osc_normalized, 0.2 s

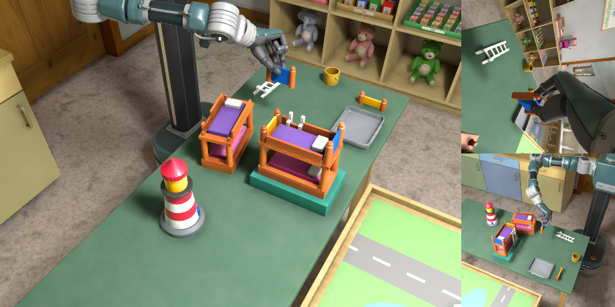R 514 -254 175, 57 11 -81, -13 99 4, 1, tips 15 37 124, 24 52 125, 7 52 125, -10 43 55, -22 42 51. Base. Camera 999 -1113 832, -43 56 -70, 81 58 -3

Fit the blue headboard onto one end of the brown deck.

[-0.146, -0.230, 0.066, 0.000, -0.004, 0.092, 1.00, 0.000, 0.000, 0.000, 0.000, 0.000, 0.000, 0.000, 0.000, 0.000, 0.000, 0.000, 0.000, 0.000, 0.000, 0.000, 0.000, 0.000, 0.000]
